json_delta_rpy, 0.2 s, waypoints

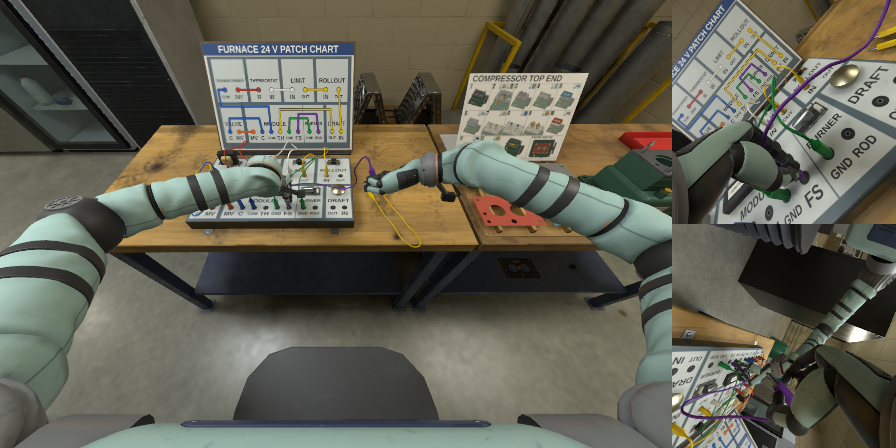R 499 -80 237, 72 51 -47, -57 82 0, 3, tips 15 27 91, 16 48 92, 5 38 53. L 581 145 79, 0 0 -100, -100 0 0, 0, tips 13 -32 104, 19 -37 104, 5 -49 106. Base. Head 0 49. Camera 113 -1 586, 59 0 -80, 0 -100 0

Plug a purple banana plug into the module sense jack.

{"right": {"position": {"x": 0.1, "y": 0.3, "z": 0.0}, "rotation": {"roll": -0.1, "pitch": 0.0, "yaw": 0.0}, "grip": 0.00, "thumb": {"thumb_x": 1.5, "thumb_y": 7.0, "thumb_z": -3.4}, "index": {"index_x": 0.8, "index_y": -6.3, "index_z": -2.9}, "middle": {"middle_x": 0.0, "middle_y": 0.0, "middle_z": -0.1}}, "left": {"position": {"x": -1.0, "y": 0.6, "z": -9.5}, "rotation": {"roll": 0.0, "pitch": 0.2, "yaw": 0.0}, "thumb": {"thumb_x": 2.1, "thumb_y": -17.9, "thumb_z": -7.0}, "index": {"index_x": -1.3, "index_y": 3.6, "index_z": -1.8}, "middle": {"middle_x": -0.4, "middle_y": 10.4, "middle_z": -4.7}}, "base": {"forward": -0.1, "left": 0.0, "turn_left": 0.0}, "head": {"pan": 0.1, "tilt": -0.1}}
